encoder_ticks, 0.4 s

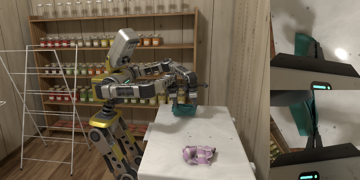R joints 97 12 -91 92 -87 76 -107, 433 64 957, 10 23 -97, 13 -97 -22, 5. L joints 105 7 -109 61 -82 89 58, 559 80 960, 10 23 -97, 14 -97 -21, 5. Torso joints 368. Base. Camera 724 -1401 1535, -35 89 -30, 93 36 -4
3148,2183,1014,3094,1061,2914,835,5,3241,2129,807,2745,1118,3062,2712,5,368,0,0,2048

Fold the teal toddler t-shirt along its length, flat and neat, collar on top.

3213,2139,1027,3052,1098,3003,831,0,3287,2170,832,2768,1165,3055,2698,7,368,0,0,2048
